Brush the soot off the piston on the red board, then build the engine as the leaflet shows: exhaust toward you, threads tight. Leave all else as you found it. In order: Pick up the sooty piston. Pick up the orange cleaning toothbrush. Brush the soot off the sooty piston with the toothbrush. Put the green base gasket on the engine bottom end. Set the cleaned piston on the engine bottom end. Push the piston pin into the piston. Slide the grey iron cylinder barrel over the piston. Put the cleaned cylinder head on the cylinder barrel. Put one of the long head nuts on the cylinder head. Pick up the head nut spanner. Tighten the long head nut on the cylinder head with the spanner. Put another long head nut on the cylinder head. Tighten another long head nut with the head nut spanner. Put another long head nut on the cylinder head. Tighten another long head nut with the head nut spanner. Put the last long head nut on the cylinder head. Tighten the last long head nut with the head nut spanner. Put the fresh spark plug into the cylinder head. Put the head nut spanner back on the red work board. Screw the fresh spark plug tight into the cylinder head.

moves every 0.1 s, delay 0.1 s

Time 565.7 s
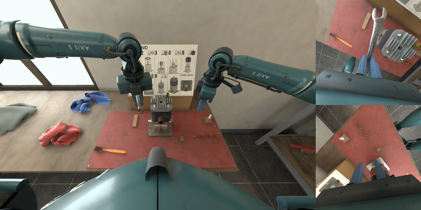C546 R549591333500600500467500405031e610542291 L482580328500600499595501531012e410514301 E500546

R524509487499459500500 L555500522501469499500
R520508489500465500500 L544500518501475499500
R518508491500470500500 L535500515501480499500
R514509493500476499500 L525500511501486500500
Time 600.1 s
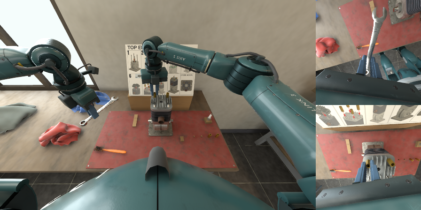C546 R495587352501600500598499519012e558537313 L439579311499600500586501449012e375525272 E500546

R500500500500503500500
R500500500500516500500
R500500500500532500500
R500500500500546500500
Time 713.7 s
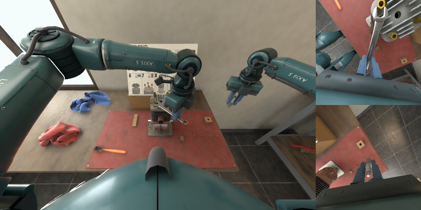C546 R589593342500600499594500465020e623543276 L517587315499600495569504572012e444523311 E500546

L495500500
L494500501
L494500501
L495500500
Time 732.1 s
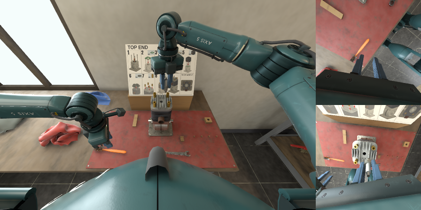C546 R506570344501600499594500535020e573530311 L445605298499600500536501407028e379535279 E500546

R492514500500498500500 L440476499500490500500
R498518500 L448479499499491500500
R500513500 L461485499499494500500
L474489500499496501500
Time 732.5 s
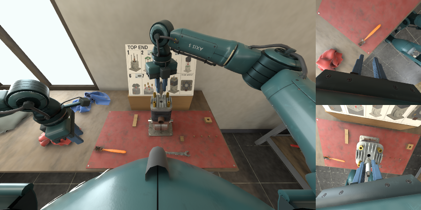C546 R502576344501600499593499537020e569532312 L422595297501600500549500413028e366536249 E500546

L486495500
hold
L499500501500500500500
hold
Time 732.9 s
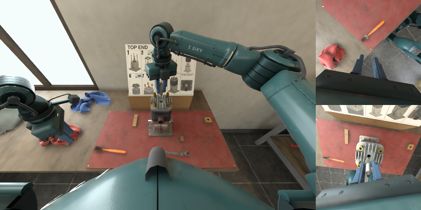C546 R502576344501600500593499537020e569533312 L417594297500600500551500414028e365538243 E500546

L500500500
hold
hold
hold
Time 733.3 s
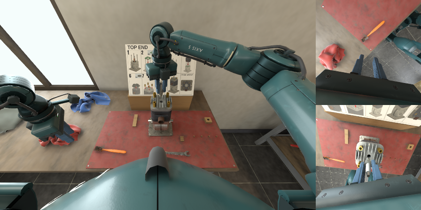C546 R502576344501600500593499537020e569533312 L417594297500600500551500414028e365538243 E500546

R502508500
R503516499
R503519499
R501517500
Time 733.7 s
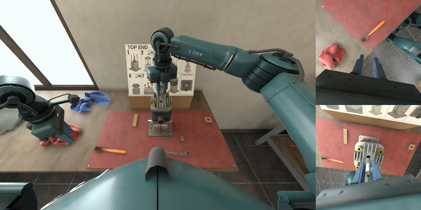C546 R503581344501600499593500537020e570535312 L417594297500600500551500414028e365538243 E500546

R500511500
hold
hold
R500500500
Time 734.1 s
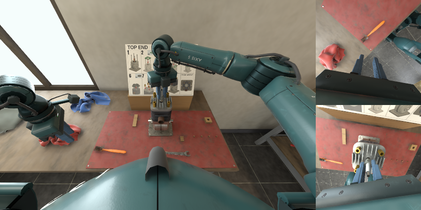C546 R503584344501600500593499537020e570537312 L417594297500600500551500414028e365538243 E500546

R500502500
R500504500
R500505500
R500505500
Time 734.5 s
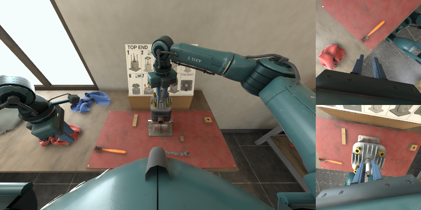C546 R503585344501600499593499537020e571538312 L417594297500600500551500414028e365538243 E500546

R500505500
R500505500
R500505500
R500504500
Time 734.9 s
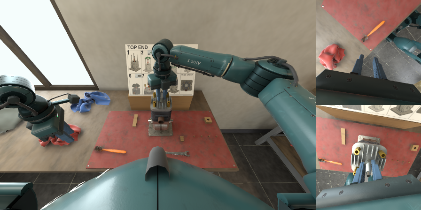C546 R503588344501600499593500537020e571539312 L417594297500600500551500414028e365538243 E500546

hold
R500500500
hold
hold
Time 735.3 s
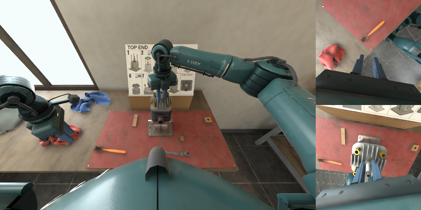C546 R503588344501600499593500537020e571539312 L417594297500600500551500414028e365538243 E500546

hold
hold
hold
R500500500500516500500
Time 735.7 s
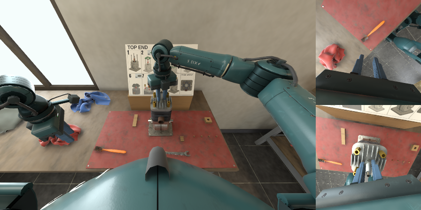C546 R503588344501600499593500537020e571539312 L417594297500600500551500414028e365538243 E500546

R500500500500534500500
R499500500500547500500
R499500500500553500500
R499500500500556500500
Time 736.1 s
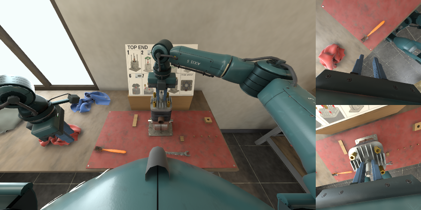C546 R503588344501600499599499487020e570539312 L417594297500600500551500414028e365538243 E500546

R499500500500557500500
R499500501500558500500
R499500501500558501500
R499500501500557501500
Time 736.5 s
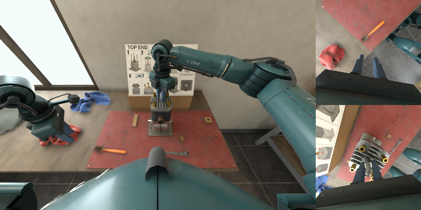C546 R503588344500600499557499418020e570539312 L417594297500600500551500414028e365538243 E500546

R499500501500557500500
R499500501500557500500
R499500502500557501500
R499500502500558501500
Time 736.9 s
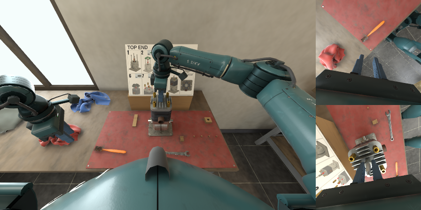C546 R503588344500600499478499402020e570540312 L417594297500600500551500414028e365538243 E500546

R499500502500558501500
R499500502500557501500
R500500502500557501500
R500500502501558501500
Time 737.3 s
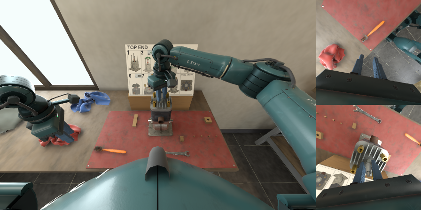C546 R503588344500600500413500451020e570540312 L417594297500600500551500414028e365538243 E500546

R500500502501558501500
R500500502500557501500
R500500502500557501500
R501500502501558500500
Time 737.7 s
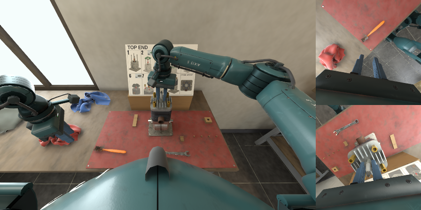C546 R503588344500600500405500532020e570541312 L417594297500600500551500414028e365538243 E500546

R501500502501558500500
R501500502501558501500
R501500501501557501500
R501500501500551500500
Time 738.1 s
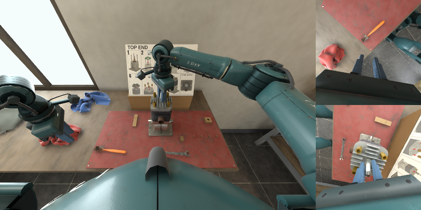C546 R503588344500600500460500592020e571541312 L417594297500600500551500414028e365538243 E500546

R501500501500542500500
R501500501501524500500
R501500501501509500500
hold
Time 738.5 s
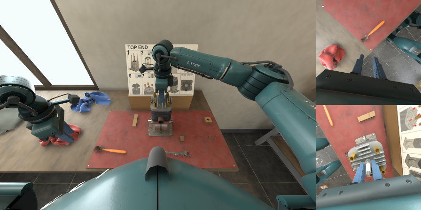C546 R503588344501600500508500600020e570542312 L417594297500600500551500414028e365538243 E500546

hold
R501500501501500500513
hold
hold
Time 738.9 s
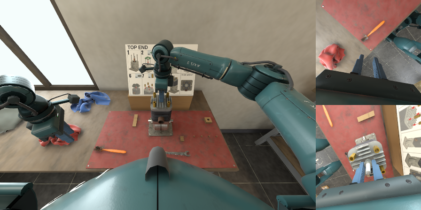C546 R503588344501600500509500600026e571542312 L417594297500600500551500414028e365538243 E500546

R500501500500500500500
R499501500500497500500
R499500500500484500500
R498500500500468500500
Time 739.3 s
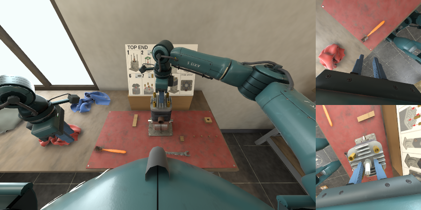C546 R503588344501600501505499600033e571542312 L417594297500600500551500414028e365538243 E500546

R499500500500454500500
R499500500500446500500
R500500500500443500500
R500500500500442500500
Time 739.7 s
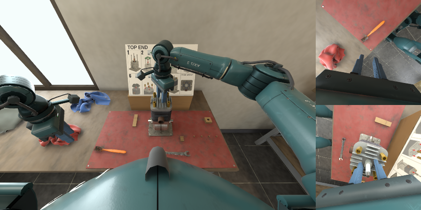C546 R503588344500600500441500581033e571542312 L417594297500600500551500414028e365538243 E500546

R500500500501442500500
R500499500501442500500
R500499500500442500500
R500500500500442499500
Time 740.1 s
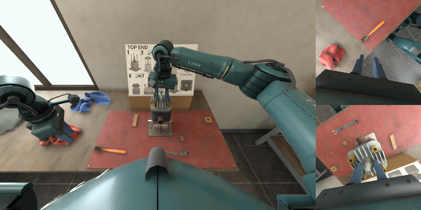C546 R503588344499600501400499509033e571541312 L417594297500600500551500414028e365538243 E500546

R500501500500442499500
R500500500500441500500
R500500500500442500500
R500500500501442500500
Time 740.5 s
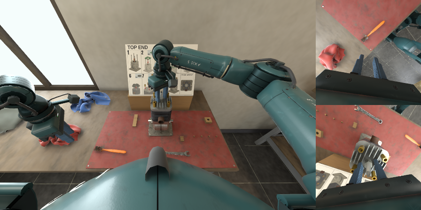C546 R503588344499600500427499432033e571540312 L417594297500600500551500414028e365538243 E500546

R500500500500442500500
R500500500500442500500
R500500500500442500500
R500500500500442500500
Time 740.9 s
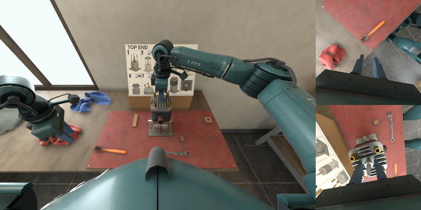C546 R503588344500600500502500400033e571540312 L417594297500600500551500414028e365538243 E500546

R500500500500441500500
R500500500500441500500
R500500500500442500500
R500500500500443500500
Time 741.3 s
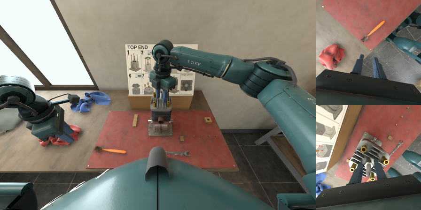C546 R503588344500600499577500436033e571540312 L417594297500600500551500414028e365538243 E500546

R500500500501442499500
R500500500501443499500
R500500500500449500500
R500500500500458500500
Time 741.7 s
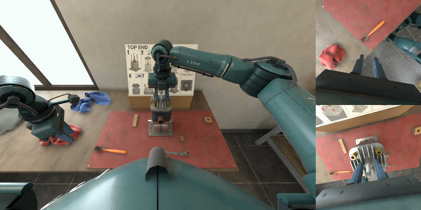C546 R503588344501600500599499513033e570539312 L417594297500600500551500414028e365538243 E500546

R500500500500475500500
R500500500500491500477
hold
hold
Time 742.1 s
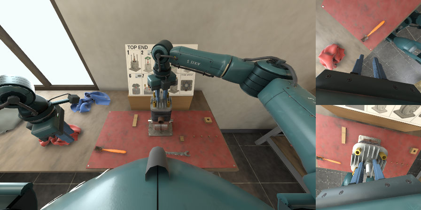C546 R503588344500600500591500543022e570539312 L417594297500600500551500414028e365538243 E500546

hold
R500500500500503500500
R500500500500517500500
R500500500500533500500
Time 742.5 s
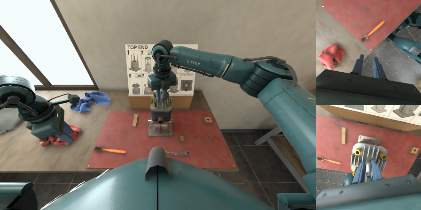C546 R503588344500600500592500538020e570539312 L417594297500600500551500414028e365538243 E500546

R500500500500547500500
R500500500500555500500
R500500500500559500500
R500500500500560501500
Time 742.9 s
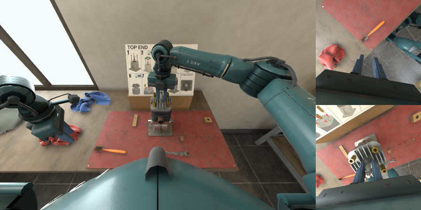C546 R503588344501600500595499470020e570539312 L417594297500600500551500414028e365538243 E500546

R499500500500559501500
R499500500500559501500
R499500500500559501500
R499500500500560501500
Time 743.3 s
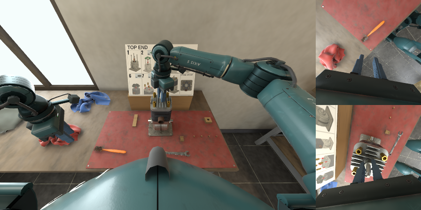C546 R503588344500600500539499408020e570540312 L417594297500600500551500414028e365538243 E500546

R499500501500560501500
R499500501500560501500
R499500501500560501500
R499500501500559501500
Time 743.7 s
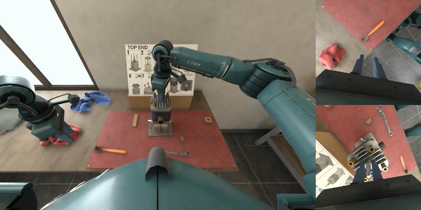C546 R503588344500600499455500411020e571540312 L417594297500600500551500414028e365538243 E500546

R499500502501559501500
R499500502501559501500
R499500502501560501500
R499500502501560501500
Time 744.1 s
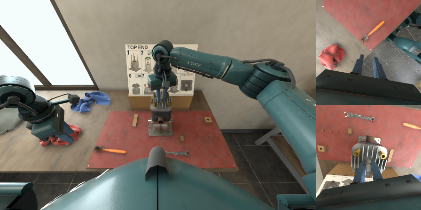C546 R503588344500600500403500476020e571541312 L417594297500600500551500414028e365538243 E500546

R500500502501560501500
R500500502501559501500
R500500502501559500500
R500500502501560500500
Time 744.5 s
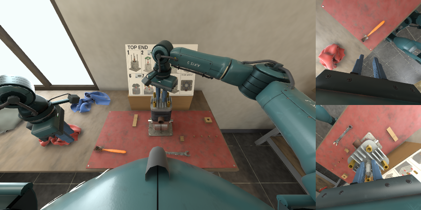C546 R503588344500600500419500558020e571541312 L417594297500600500551500414028e365538243 E500546

R501500502501560500500
R501500502501558500500
R501500502501552500500
R501500501501543500500
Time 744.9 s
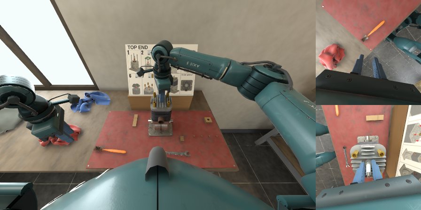C546 R503588344500600500489500599020e570542312 L417594297500600500551500414028e365538243 E500546

R501500501501526500500
R501500501501510500500
hold
hold
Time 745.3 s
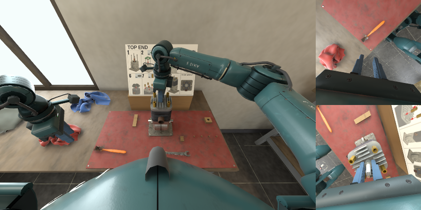C546 R503588344500600500521500598020e570542312 L417594297500600500551500414028e365538243 E500546

R501500501501500500513
hold
hold
hold
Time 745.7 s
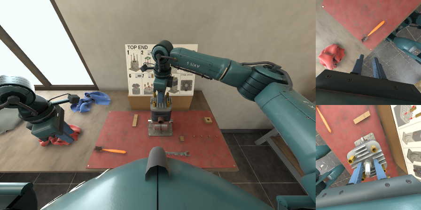C546 R503588344500600500521499598033e570542312 L417594297500600500551500414028e365538243 E500546

R500500500500497500500
R500500500500483500500
R500500500500467500500
R500500500500454499500
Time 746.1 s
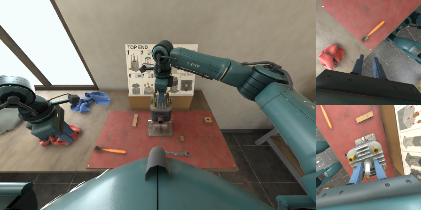C546 R503588344500600501505499600033e570542312 L417594297500600500551500414028e365538243 E500546

R500500500500447499500
R499500500500443500500
R499500500500442500500
R500500500500442500500
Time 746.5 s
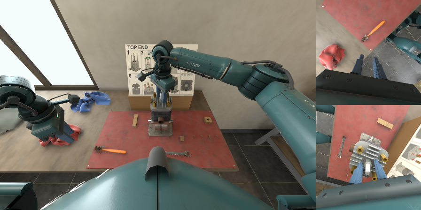C546 R503588344500600500434500575033e570542312 L417594297500600500551500414028e365538243 E500546

R500500500500442500500
R500500500501442500500
R500500500501442500500
R500500500500442500500
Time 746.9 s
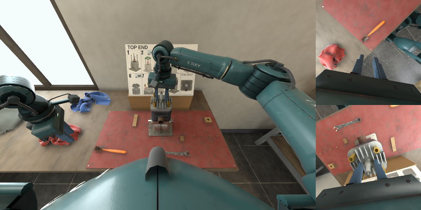C546 R503588344499600501400499501033e571541312 L417594297500600500551500414028e365538243 E500546

R500500500500442500500
R500500500500442500500
R500500500500442499500
R500500500501442499500
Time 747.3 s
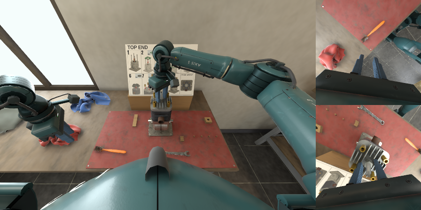C546 R503588344499600500433499426033e571541312 L417594297500600500551500414028e365538243 E500546

R500500499500442500500
R500500500500442500500
R500500500500442500500
R500500500500441500500
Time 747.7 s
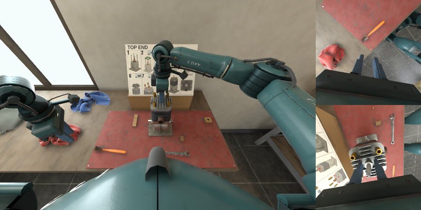C546 R503588344500600500511500401033e571540312 L417594297500600500551500414028e365538243 E500546

R500500500500442500500
R500500500500442500500
R500500500500442500500
R500500500500442500500
